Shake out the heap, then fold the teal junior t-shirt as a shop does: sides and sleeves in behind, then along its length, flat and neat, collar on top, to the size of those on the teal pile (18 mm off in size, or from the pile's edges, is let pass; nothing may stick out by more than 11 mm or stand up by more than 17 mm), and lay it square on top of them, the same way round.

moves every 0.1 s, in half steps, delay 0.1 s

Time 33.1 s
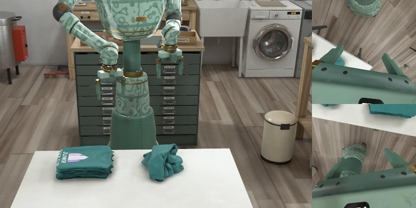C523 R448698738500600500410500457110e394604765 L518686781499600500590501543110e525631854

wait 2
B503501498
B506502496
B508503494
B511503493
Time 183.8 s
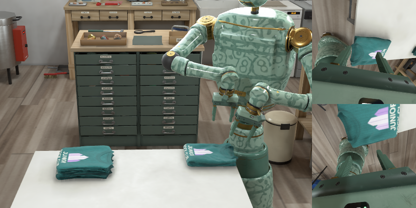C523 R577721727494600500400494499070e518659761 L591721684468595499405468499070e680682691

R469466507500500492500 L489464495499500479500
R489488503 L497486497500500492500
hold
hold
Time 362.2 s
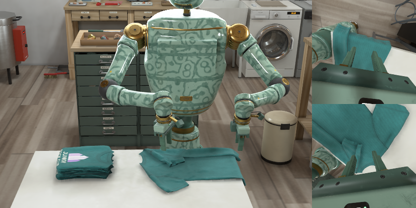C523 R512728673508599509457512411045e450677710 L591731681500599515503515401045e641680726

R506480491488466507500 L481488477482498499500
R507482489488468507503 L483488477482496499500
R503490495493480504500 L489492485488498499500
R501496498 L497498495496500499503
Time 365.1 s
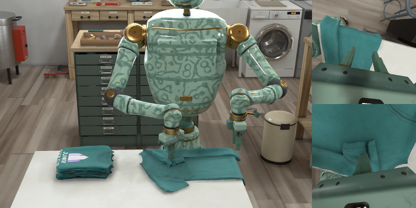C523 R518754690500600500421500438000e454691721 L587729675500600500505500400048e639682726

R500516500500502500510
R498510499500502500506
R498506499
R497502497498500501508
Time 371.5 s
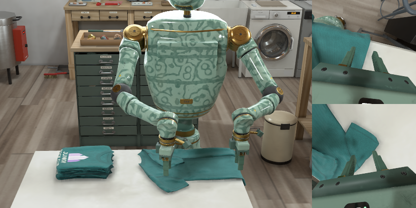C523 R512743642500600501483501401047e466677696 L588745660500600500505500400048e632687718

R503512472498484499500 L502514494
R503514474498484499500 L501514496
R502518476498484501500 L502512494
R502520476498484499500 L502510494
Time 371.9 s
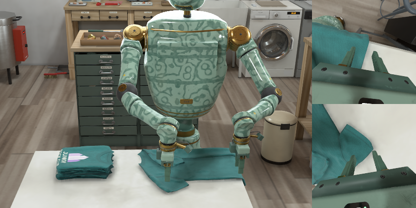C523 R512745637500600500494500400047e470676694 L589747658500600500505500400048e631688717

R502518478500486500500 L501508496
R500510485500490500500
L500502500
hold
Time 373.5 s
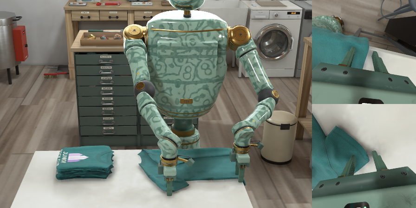C523 R514758633500600501503501400043e489673694 L589757658500600500505500400041e628690718

R500504506498500499490 L500502506498500499493
R500504508 L500502508
R498504508500500500492 L500504508500500500492
R498504508 L500504508
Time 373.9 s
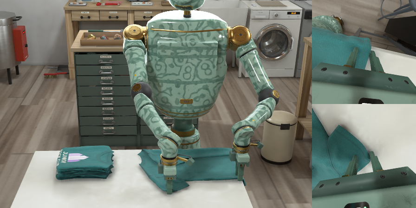C523 R514758634500600500503500400026e486675694 L589757659500600500505500400026e629690719

R498504508499500502494 L500504508500500500494
R498504508 L502504509
R498504508500500500493 L502504509500500500493
R499504510 L502504509
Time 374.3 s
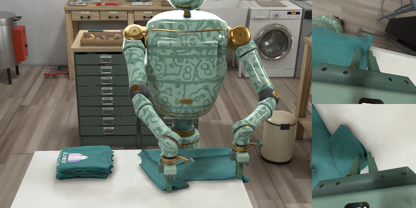C523 R514758635500600500503500400012e484676695 L589757660500600500505500400012e629690720

R499504510500500500496 L500504508500500500496
R497504510 L500504508
R498504508 L500504508
hold
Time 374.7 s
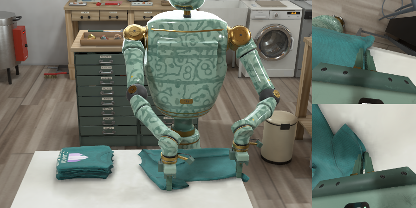C523 R514758637500600500503500400006e481677695 L589757662500600500505500400006e630691721

hold
hold
R499504504500500500495 L501504504501500498495
hold
hold
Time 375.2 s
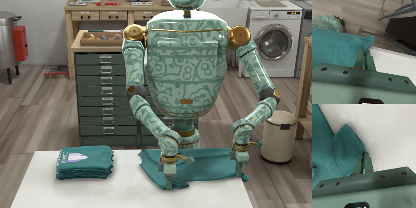C523 R514758637500600500503500400003e480678696 L589757662500600500505500400006e631691721

hold
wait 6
R498484506 L501496504
R497464510 L501486504
R497452512 L501480504
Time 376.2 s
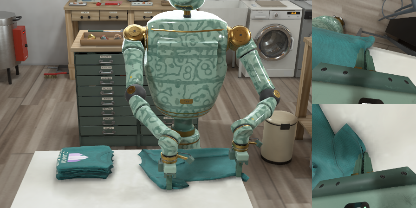C523 R514756638500600499503499400003e476678696 L589757663500600500505500400003e631691722

R498450516 L500478506
R499454518 L502480507
R498456522 L502482509
R497458526 L499482510
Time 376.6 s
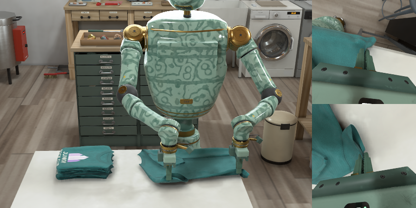C523 R513747641500600499503499400003e470678696 L589753664500600500505500400003e633690722

R498458531 L499482512e506502508
R499460537e463490501 L498484514
R498462541e462490503 L500486516
R497466545 L499486518
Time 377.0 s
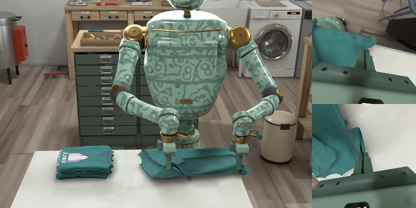C523 R513738647500600499503499400003e462678697 L589749666500600500505500400003e635690723

R498472549 L499486520
R498476549 L499488520498500501500
R497480551 L499490520496500501500
R499484553500500500500 L498492522494500500500
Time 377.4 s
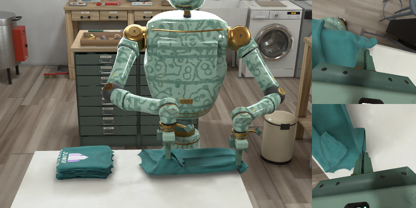C523 R513732657500600499503499400003e454677698 L589747670500600499505499400003e637689725

R498486555498500499500 L498494522492500500500
R498490555496500499500 L499494520490500499500
R496494555496500501500 L499496520488500499500
R497498551496500501500 L499498518487500501500
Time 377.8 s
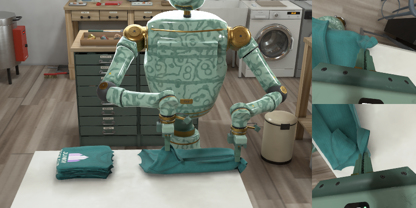C523 R512729670501600497503497400003e447677702 L589745675500600492505492400003e642689731

R498504549496500501500 L500500516487500501500
R500508549494500500500 L500502515487500501500
R498510547494500500500 L498504514488500499500
R498514547492500500500e489522526 L498506514488500499500
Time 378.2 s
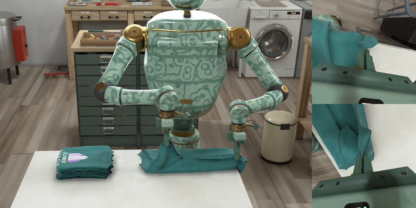C523 R512730680500600492503492400003e443679705 L589745678500598483506483402003e644690736

R499516543492500500500 L499506512487500501500
R499512527
hold
R500500500
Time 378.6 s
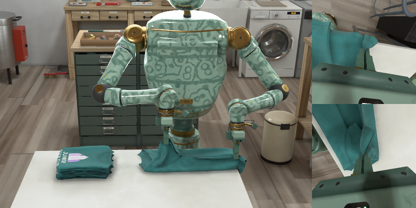C523 R512732687500599488503488401003e442682709 L589746680500597476506476403003e645690739

hold
L499500502498500499500
R500498500498500499500
R500506508496500499500 L499502502496500499500
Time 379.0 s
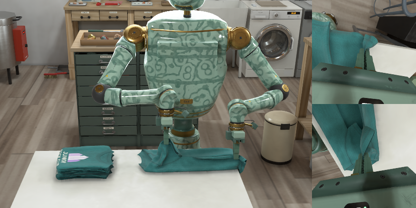C523 R512732687500599488503488401003e442682709 L589747680500597476506476403003e645690740

R500520525494500500500 L498506506490500499500
R499528537492500500500 L499508510484500500500
R498530539492500500500 L499508512482500499500
R499530535492500500500 L499508510484500500500
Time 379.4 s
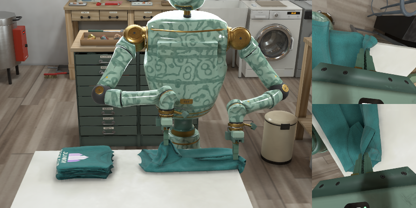C523 R512736691500599484503484401003e441684712 L589748681500595469506469405003e646690742

R499530529494500500500 L498510508485502500500
R498530522494500500500 L498510506487502501500
R499532520492500500500 L500510506487500501500
R500532516492500500500 L500510506487500501500
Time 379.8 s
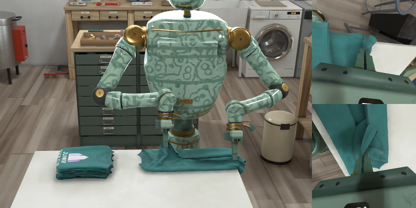C523 R512742698500598480503480402003e441688718 L588750683500591459505459409003e647691747

R500530515494500500500 L498508506489500501500
R501530513494500500500 L499508504492500500500
R499530510494500500500 L499510504492500500500
R498524506494500498500 L499508504494500500500
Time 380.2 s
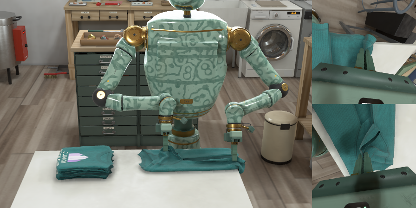C523 R512749701500597475503475403003e441691722 L588752684500588452506453412003e648691750

hold
hold
hold
hold
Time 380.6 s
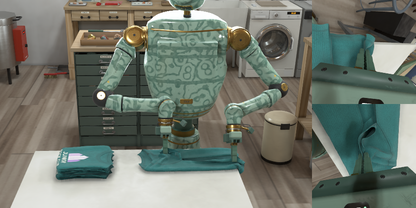C523 R511752702500596472503472404003e441692723 L588753684499587450506450413003e648691752

hold
R500500500
L500500500498500499500
R502500501492500500500 L499500502490500499500
R499502502483500502500 L500500506484500500500
R499502504479500501500 L500500508479500501500
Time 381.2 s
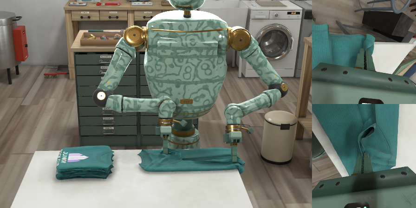C523 R512752701500595469503469405003e441692724 L588753684500584446506446416003e648691752

R499500502480500499500 L500500508482500499500
R500500500484500500500 L500500506484500500500
R500500500487500501500 L499498504485500500500
R500500500490500499500 L499498504490500499500
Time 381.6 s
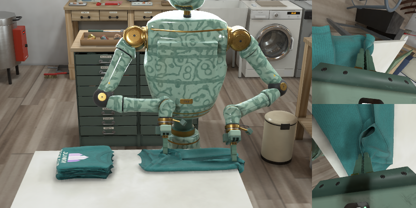C523 R511752702500590457503457410003e441694727 L588753686500577436506436423003e648691757

R500500500494500500510 L499498504494500500510
R498500499498500499505 L499498502498500501505
R499498498 L501498498
R499496496500500500508 L501496496500500500508
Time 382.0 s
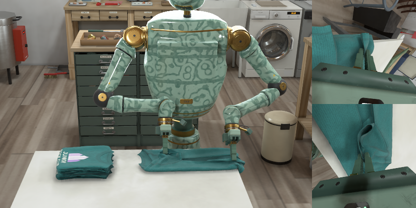C523 R511753702500588453503453412007e441695728 L588753686499574433506433426006e649691759

R501496496499500502515 L501494496501500498515
R501496496 L501494498
R501496498 L500494500
R499492502501500498500 L501492504
